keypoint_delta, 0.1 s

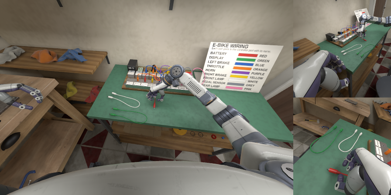R 53 507 365, -4 94 -33, -99 0 12, 13, tips 17 27 106, 17 67 108, 6 44 74, -10 40 66, -21 39 59. L -495 355 241, 50 84 -22, -61 15 -78, 24, tips 15 -28 124, 21 -66 125, 4 -66 125, -12 -67 122, -27 -69 109. Base. Camera 538, 0 79 61, 100 0 0

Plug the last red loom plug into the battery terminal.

R496501479505507525505507525t500499500m500500500l500500500 L500500500503499504497501496t500500500i500500499m500501500r500500500l500500500 B500500500
